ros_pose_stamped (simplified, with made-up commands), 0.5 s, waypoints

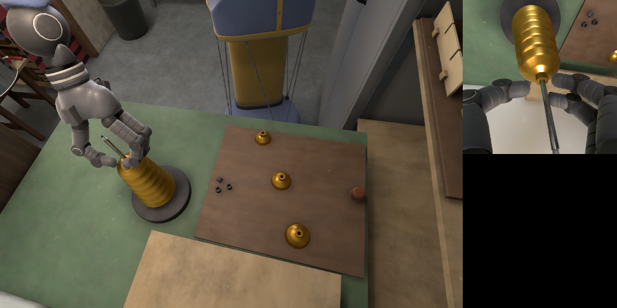R 796 -368 1172, 44 12 -89, 4 99 16, 25, tips 0 -25 159, 15 25 160, -15 21 159. Base. Camera 1039 -103 1624, -47 -7 -88, 5 99 -10
pose: {position: {x: 0.7959, y: -0.3681, z: 1.1717}, orientation: {x: 0.038, y: 0.971, z: 0.071, w: 0.225}}
gripper: {position: 0.0254}
thumb: {thumb_x: 0.0000, thumb_y: -0.0249, thumb_z: 0.1586}
index: {index_x: 0.0152, index_y: 0.0248, index_z: 0.1603}
middle: {middle_x: -0.0152, middle_y: 0.0213, middle_z: 0.1594}
base: {forward: 0.0000, left: 0.0000, turn_left: 0.000}

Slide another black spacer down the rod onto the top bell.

pose: {position: {x: 0.7709, y: -0.3665, z: 1.1758}, orientation: {x: 0.038, y: 0.971, z: 0.071, w: 0.225}}
gripper: {position: 0.0246}
thumb: {thumb_x: 0.0000, thumb_y: -0.0241, thumb_z: 0.1586}
index: {index_x: 0.0152, index_y: 0.0230, index_z: 0.1602}
middle: {middle_x: -0.0152, middle_y: 0.0230, middle_z: 0.1598}
base: {forward: 0.0001, left: 0.0000, turn_left: 0.000}
